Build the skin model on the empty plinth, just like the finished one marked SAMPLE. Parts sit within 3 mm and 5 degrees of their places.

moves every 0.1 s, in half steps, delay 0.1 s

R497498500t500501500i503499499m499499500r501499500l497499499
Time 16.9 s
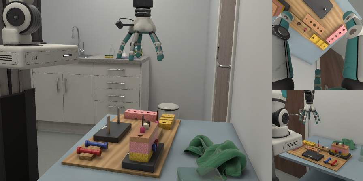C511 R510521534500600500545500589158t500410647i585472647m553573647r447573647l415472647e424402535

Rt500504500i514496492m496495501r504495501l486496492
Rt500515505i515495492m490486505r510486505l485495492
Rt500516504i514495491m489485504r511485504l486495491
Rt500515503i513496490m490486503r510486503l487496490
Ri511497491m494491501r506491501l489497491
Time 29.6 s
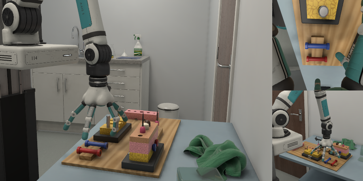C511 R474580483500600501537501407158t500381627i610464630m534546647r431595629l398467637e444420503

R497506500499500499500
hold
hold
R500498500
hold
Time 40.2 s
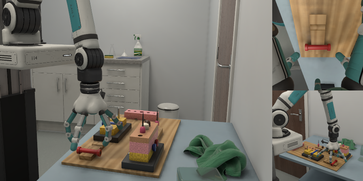C511 R470581468500600501535501406158t500381627i610464630m534546646r431595629l446482646e441424493

hold
R497514500
R497530500
R499538499500498500500
R500534500
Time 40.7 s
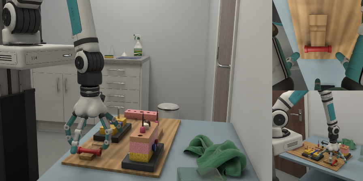C511 R469585468500600500535500406158t500381627i610464630m534546646r431595629l446482646e443426492

R499522501
hold
hold
hold
Rm492489500l513504500
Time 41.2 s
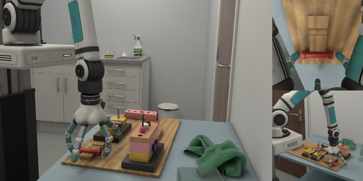C511 R470590468500600500536500407158t500381627i610464630m534546646r431595629l446482646e445430490

hold
Rm493490500l512504500
hold
Rm495495500l506503500
Rm492493499l509505499
Rm490490498l511506498
Rm488489497l513508497
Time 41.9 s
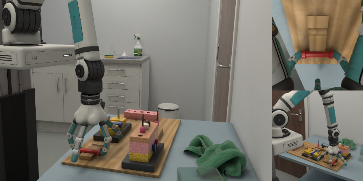C511 R470590468500600500536500407158t500381627i610464630m527536647r431595629l457485647e445430490

Rm487489496l515509496
Rm486489496
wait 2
R497484500
R497464503500498500500
R501438510500484500500
R503422519500468500500
R510422532500444500500
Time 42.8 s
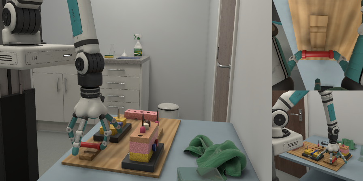C511 R470583469500600500541500409158t500381627i610464630m527537648r431595629l457485647e442425493

R512436543500424500500
R513452550500414500500
R513466550500412500500
R514476549500412500500
R513484550501412501500
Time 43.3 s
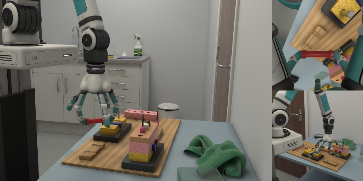C511 R473567480500600500589499455158t500381627i610464630m527537648r431595629l457485647e436413507

R513488550501412501500
R513492550500412500500
R513496550501410499500
R511500549501410499500
R511504549500412500500
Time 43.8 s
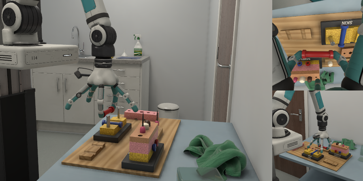C511 R477564494500600500593500536158t500381627i610464630m527537648r431595629l457485647e436411515

R513506550500412500500
R513510550500412500500
R511512549501412499500
R511516549501412499500
R513520547500412500500
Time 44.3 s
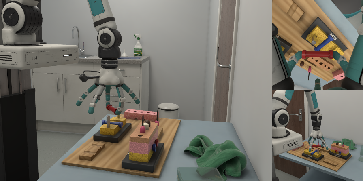C511 R481567508500600500535500594158t500381627i610464630m527537648r431595629l457485647e440412521

R512526543500420500500
R509530537500432500500
R504530526501452499500
R502526514501472499500
R500516506
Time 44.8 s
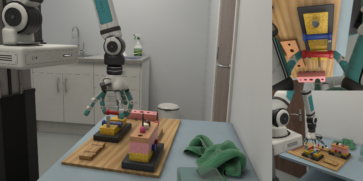C511 R485575519500600500467500594158t500381627i610464630m527537648r431595629l457485647e450418526

hold
hold
R496498498500500500500
hold
hold
R499504499500498500500
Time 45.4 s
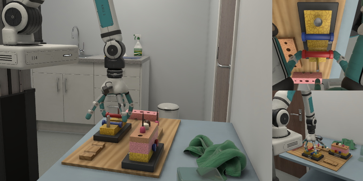C511 R485577520500600500464500593158t500381627i610464630m527537648r431595629l457485647e451418526

R500510500
R499514501501498501500
R497516500
R499516499500500500500
R499514499
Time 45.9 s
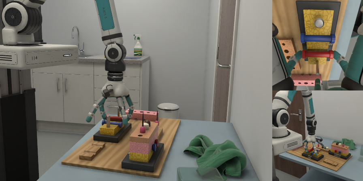C511 R485580520499600500463499593158t500381627i610464630m527537648r431595629l457485647e453421525

R497508500
hold
hold
Rt500506506m506509500l491497500
Rt500521516m508511500l487496500
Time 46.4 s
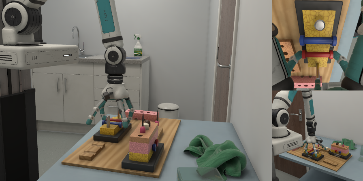C511 R485582520499600500463500593158t500382628i610464630m527537648r431595629l456485647e455422525

Rt500521515m509512500l486496500
Rt500517511m504505500l493498500
Rt500510505m499499500l501501500
Rt500507503m497496499l504502499
Rt500504501m497496499l504502499
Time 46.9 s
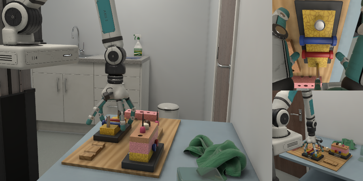C511 R485582520499600500463500593158t500406644i610464630m534546648r431595629l446482647e455422525

Rt500504501
Rt500504501
Rt500505501l501500500
Rt500505501
Rt500505501
R497496500t500505500
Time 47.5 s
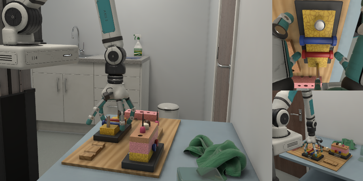C511 R485582520499600500463500593155t500414646i610464630m531543647r431595629l449483647e455422525

R499484499t500505500
R500468503500502500500t500505500
R506448516500512500500t500506500
R517438534500526500500t500506500
R531442558499544499500
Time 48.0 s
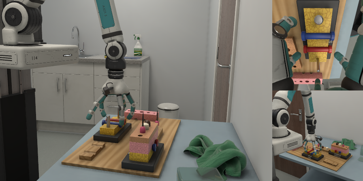C511 R486576521499600500467500594150t500422647i610464630m531543647r431595629l449483647e450418527

R541456579499558499500t500503500
R547472589500564500500
R547484592503568500500
R547496592501570499500
R547506592501570499500
